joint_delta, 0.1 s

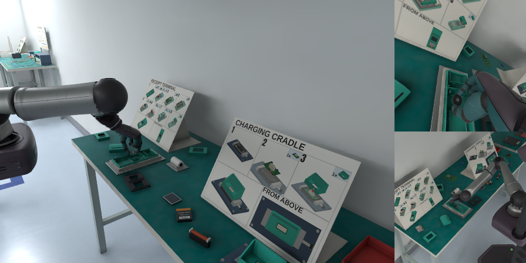R joints 31 85 70 115 49 -81 -68, 508 127 49, 1 -1 -100, 95 -31 1, 13, tips 15 26 124, 15 64 125, 6 45 63, -10 42 56, -22 42 51. Torso joints 680. Base. Camera 173 -967 583, 48 80 -37, 86 -51 0

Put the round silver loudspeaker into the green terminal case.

R498505497492501504501487t501509498i501491498m500500500r500500500l500500500
